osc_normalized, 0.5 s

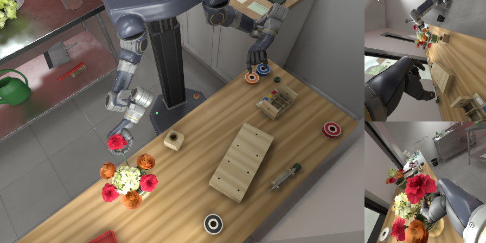R 554 -443 1103, 87 -23 -44, -26 -97 -1, 0, tips 18 36 106, 19 52 108, 7 43 67, -10 40 60, -20 38 55. L 438 232 1109, 63 -16 -76, -6 97 -25, 48, tips 15 -4 125, 15 -90 126, 6 -44 74, -10 -41 66, -21 -39 60. Base. Camera 954 -324 1938, -45 15 -88, 42 90 -6

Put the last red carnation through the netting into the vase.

[0.088, -0.018, -0.392, 0.000, 0.000, 0.000, 1.00, 0.000, 0.000, 0.000, 0.000, 0.000, 0.000, 0.000, 0.000, 0.000, 0.000, 0.000, 0.000, 0.000, 0.000, 0.000, 0.000, 0.000, 0.000, 0.000, 0.000, 0.000, 0.01, 0.000, 0.000, 0.000, 0.000, 0.000, 0.000, 0.000, 0.000, 0.000, 0.000, 0.000, 0.000, 0.000, 0.000, 0.000, 0.000, 0.000, 0.000]
